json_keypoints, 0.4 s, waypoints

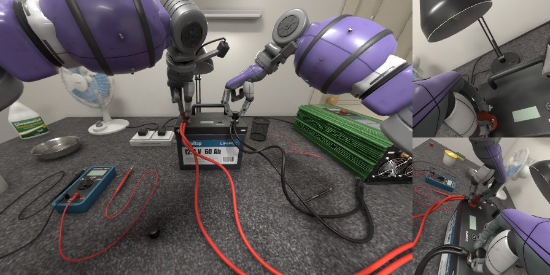R 616 -93 211, -1 0 -100, 39 92 0, 15, tips 16 33 124, 24 61 125, 6 63 125, -10 43 55. L 613 63 214, -1 0 -100, -94 -34 1, 14, tips 17 -33 124, 24 -61 125, 5 -62 125, -10 -43 56. Base. Head 0 29. Camera 201 0 348, 88 0 -48, 0 -100 0
{"right": {"points": [616.3, -93.5, 331.1, 608.7, -109.3, 211.1, 622.3, -77.6, 211.1], "thumb": [15.9, 32.7, 123.7], "index": [23.7, 61.4, 124.6], "middle": [6.1, 63.0, 125.0], "ring": [-9.9, 43.2, 55.4]}, "left": {"points": [614.2, 62.1, 334.0, 597.4, 56.9, 214.1, 629.4, 68.3, 213.9], "thumb": [16.7, -32.5, 123.8], "index": [24.1, -61.3, 125.5], "middle": [5.3, -61.7, 125.3], "ring": [-10.3, -42.7, 56.0]}, "base": [0.0, 0.0, 0.000], "head": [0.000, 0.498]}

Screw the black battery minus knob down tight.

{"right": {"points": [617.6, -93.2, 331.1, 607.1, -95.9, 211.2, 626.3, -90.5, 211.0], "thumb": [17.8, 62.2, 110.7], "index": [21.3, 49.5, 119.9], "middle": [5.3, 47.9, 118.3], "ring": [-9.9, 43.2, 55.6]}, "left": {"points": [614.0, 61.6, 334.0, 604.6, 67.5, 214.1, 621.7, 57.0, 213.9], "thumb": [14.4, -48.9, 118.3], "index": [22.2, -51.3, 121.5], "middle": [6.3, -52.2, 121.4], "ring": [-10.3, -42.7, 55.9]}, "base": [0.0, -0.1, 0.000]}
